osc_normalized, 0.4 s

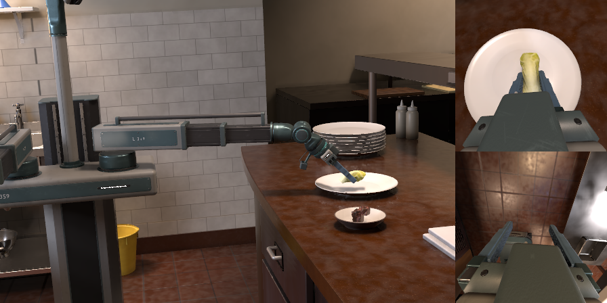R 793 -169 902, 0 0 -100, 0 -100 0, 80. L 248 964 970, 9 69 -71, 99 -12 1, 32. Camera 2242 264 1521, -97 13 -21, 15 99 -5

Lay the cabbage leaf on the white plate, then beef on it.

[0.000, 0.000, 0.000, 0.000, 0.000, 0.000, -1.00, -0.105, 0.086, -0.114, -0.191, 0.027, 0.105, 0.21]
